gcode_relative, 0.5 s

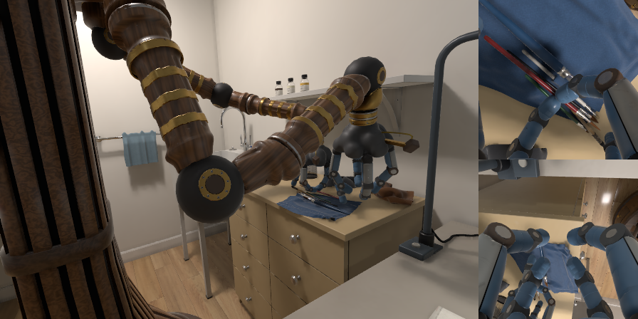R 575 -404 284, 21 14 -97, -69 72 -5, 40, tips 0 -30 179, 30 0 179, 0 30 178, -30 0 179. L 675 -155 189, 0 1 -100, -100 3 0, 0, tips 0 9 163, 121 0 174, 0 -10 163, -126 0 173. Base. Camera 0 -781 494, 48 86 -18, 86 -50 -7

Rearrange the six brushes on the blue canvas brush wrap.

T1 G91 G1 X0.0 Y0.0 Z0.0 A0.0 B0.0 C0.0 S40.1
T2 G91 G1 X-5.2 Y-9.6 Z-15.3 A0.0 B0.0 C0.0 S0.3
